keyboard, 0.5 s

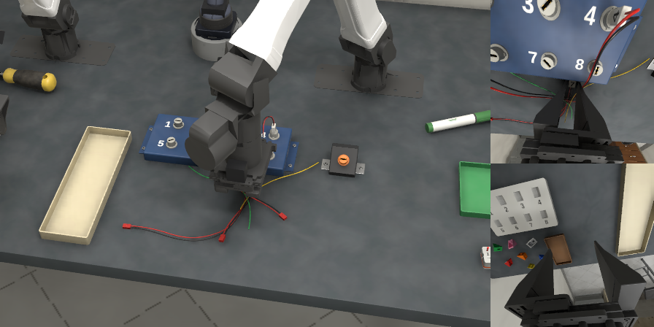R -449 884 942, 0 100 1, 98 0 -20, 75. L -19 987 912, 1 100 -1, 97 -1 -24, 20. Camera 1000, -2 72 69, 100 3 0

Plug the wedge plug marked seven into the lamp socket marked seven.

L> a1 f1 x18
